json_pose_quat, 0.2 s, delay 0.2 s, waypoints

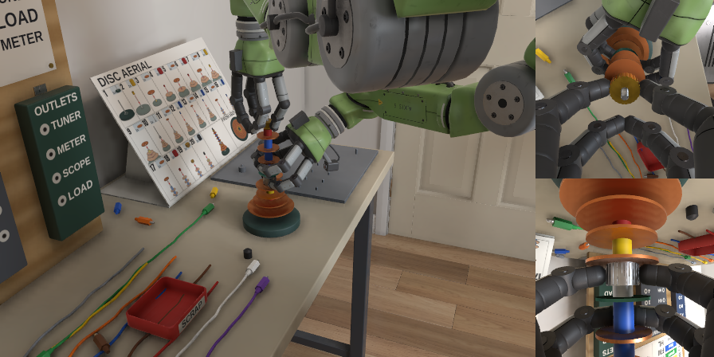R 597 -51 104, 31 80 -51, -93 36 0, 22, tips 18 -21 130, 18 18 131, -18 10 128, -18 -11 128. L 591 -51 210, 0 0 -100, -100 2 0, 20, tips 18 18 146, 18 -19 146, -18 -5 145, -18 6 145. Base. Camera -74 488 520, 69 -57 -44, -65 -76 -4
{"right": {"position": [0.597, -0.051, 0.104], "rotation": [0.407, -0.491, 0.718, 0.278], "gripper": 0.022, "thumb": [0.018, -0.021, 0.130], "index": [0.018, 0.018, 0.131], "middle": [-0.018, 0.010, 0.128], "ring": [-0.018, -0.011, 0.128]}, "left": {"position": [0.591, -0.051, 0.210], "rotation": [0.001, -0.700, 0.714, -0.002], "gripper": 0.020, "thumb": [0.018, 0.018, 0.146], "index": [0.018, -0.019, 0.146], "middle": [-0.018, -0.005, 0.145], "ring": [-0.018, 0.006, 0.145]}, "base": [0.000, 0.000, 0.000]}

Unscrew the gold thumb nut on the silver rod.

{"right": {"position": [0.597, -0.051, 0.105], "rotation": [0.405, -0.490, 0.720, 0.278], "gripper": 0.020, "thumb": [0.019, -0.021, 0.131], "index": [0.018, 0.016, 0.129], "ring": [-0.018, -0.010, 0.128]}, "left": {"position": [0.582, -0.054, 0.210], "rotation": [-0.002, -0.863, 0.505, 0.002], "gripper": 0.006, "thumb": [0.019, 0.007, 0.142], "index": [0.018, -0.002, 0.140], "middle": [-0.018, 0.009, 0.138], "ring": [-0.018, -0.008, 0.138]}}
